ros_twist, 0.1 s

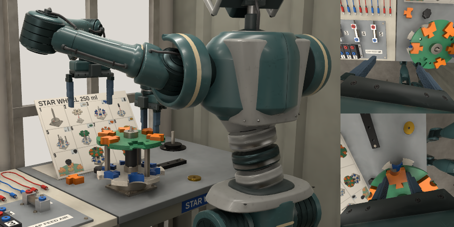R 449 56 190, 0 1 -100, -97 -23 0, 47. L 378 300 311, 0 0 -100, 1 -100 0, 110. Base. Camera -879 831 527, 83 -53 -18, -54 -84 1

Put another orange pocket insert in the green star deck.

right_twist: {linear: {x: 0.003, y: -0.003, z: -0.005}, angular: {x: 0.00, y: 0.00, z: 0.00}}
right_gripper: {position: 0.059}
left_twist: {linear: {x: 0.000, y: 0.000, z: 0.000}, angular: {x: 0.00, y: 0.00, z: 0.00}}
left_gripper: {position: 0.110}
cmd_vel: {linear: {x: 0.000, y: 0.000}, angular: {z: 0.00}}
